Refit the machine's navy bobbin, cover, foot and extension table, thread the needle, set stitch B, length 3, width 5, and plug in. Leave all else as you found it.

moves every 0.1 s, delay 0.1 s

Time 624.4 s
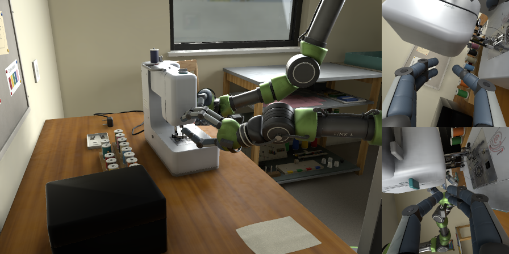C520 R506575472480509402508599507007t500487646i512512647m488512647e592548511 L496572443407485534494596527027t500522645i512478646m488478647e631551398

R500499500500496502500 L498500507489499509500
hold
hold
hold
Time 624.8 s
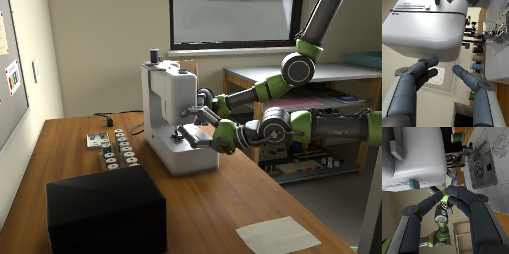C520 R505575472486509401505600508007t500487646i512512647m488512647e589547512 L494572446410477537478597506027t500523645i512478646m488479647e630551398

hold
hold
hold
L502499497503500497500t500495500i500505500m500505500
L504498493508501493500
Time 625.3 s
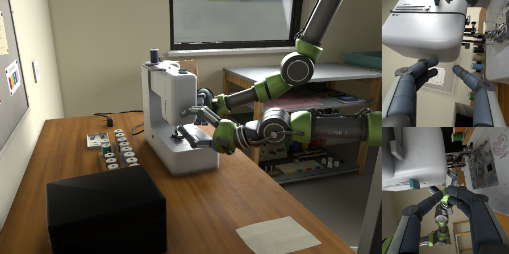C520 R505575472486509401504600508007t500487646i512512647m488512647e588547512 L494572446410477537478597505027t500522645i512479647m488479647e630551399

L508499489516502486500t500495500i500505500m500505500
L511500487524503480500t500495500i500505500m500505500
L513503490532504474500t500495500i500505500m500505500
L513507495537505471500t500495500i500505500m500505500
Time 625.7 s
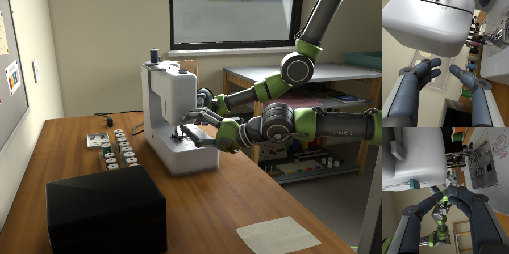C520 R505575472486509401504600508007t500487646i512512647m488512647e588547512 L496572443407486535493597522014t500516645i512485647m488485647e632551398

L512510499540505469500t500495500i500505500m500505500
L512512502541505468500t500495500i500505500m500505500
L511514510542503468500t500495500i500505500m500505500
L511516518542502469500t500495500i500505500m500505500
